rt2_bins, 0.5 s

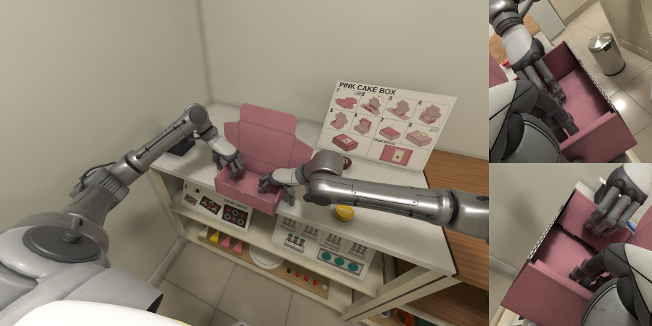R 554 105 875, 2 4 -100, 15 99 4, 103, tips 9 -7 133, 25 113 135, 7 113 135, -11 113 132. L 559 307 909, 0 -1 -100, 2 100 -1, 30, tips 16 -34 133, 25 -80 136, 6 -81 135, -11 -79 131. Base. Head 25 43. Camera 128 35 1434, 66 30 -69, 42 -91 0

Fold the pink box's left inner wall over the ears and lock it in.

0 128 128 128 128 128 128 37 128 128 128 128 128 128 128 128 128 128 128 128 128 129 128 89 128 128 195 127 128 128 128 129 128 128 128 128 128 129 128 128 128 128 128 128
